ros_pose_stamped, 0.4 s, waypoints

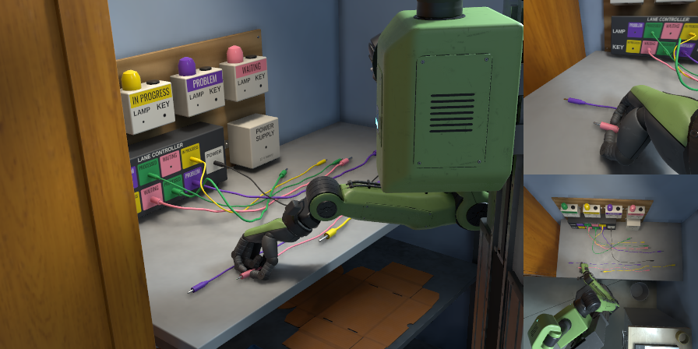R 366 -178 816, 33 42 -85, 78 -62 0, 3, tips 19 33 106, 18 60 107, 6 43 74, -10 40 66. Base. Camera 212 913 1455, 10 -93 -36, -100 -8 -6
pose: {position: {x: 0.3656, y: -0.1782, z: 0.8162}, orientation: {x: -0.866, y: -0.416, z: -0.250, w: 0.120}}
gripper: {position: 0.0033}
thumb: {thumb_x: 0.0185, thumb_y: 0.0333, thumb_z: 0.1060}
index: {index_x: 0.0182, index_y: 0.0601, index_z: 0.1071}
middle: {middle_x: 0.0064, middle_y: 0.0432, middle_z: 0.0744}
ring: {ring_x: -0.0102, ring_y: 0.0403, ring_z: 0.0663}
base: {forward: 0.0000, left: 0.0000, turn_left: 0.000}

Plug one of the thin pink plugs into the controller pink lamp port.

pose: {position: {x: 0.3653, y: -0.1782, z: 0.8136}, orientation: {x: -0.867, y: -0.416, z: -0.248, w: 0.120}}
gripper: {position: 0.0000}
thumb: {thumb_x: 0.0174, thumb_y: 0.0368, thumb_z: 0.1062}
index: {index_x: 0.0184, index_y: 0.0560, index_z: 0.1075}
middle: {middle_x: 0.0063, middle_y: 0.0431, middle_z: 0.0744}
ring: {ring_x: -0.0102, ring_y: 0.0405, ring_z: 0.0661}
base: {forward: 0.0000, left: 0.0000, turn_left: 0.001}
